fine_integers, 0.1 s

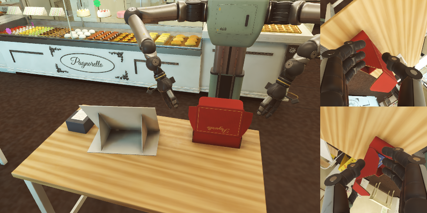R 515 -238 1003, 18 50 -85, -80 -43 -42, 32, tips 0 -26 145, 23 24 146, 0 24 146, -23 24 147. L 514 176 1024, 28 -38 -88, 76 -47 44, 31, tips 0 25 145, 23 -24 146, 0 -24 146, -23 -23 147. Base. Camera 1469 -8 1642, -79 -26 -55, -29 96 -3
51470,-23811,100331,-22690,12399,1085,3232,0,-2577,14484,2303,2390,14630,0,2425,14642,-2303,2408,14654,51357,17602,102448,23444,12420,895,3134,0,2524,14490,2303,-2363,14636,0,-2380,14640,-2303,-2320,14697,0,0,0

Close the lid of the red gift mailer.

52523,-23257,100094,-23244,9666,-583,3199,0,-2571,14472,2303,2471,14655,0,2388,14651,-2303,2489,14701,52749,19518,100224,23750,9146,303,3192,0,2565,14500,2303,-2399,14709,0,-2413,14708,-2303,-2355,14705,-6,11,7
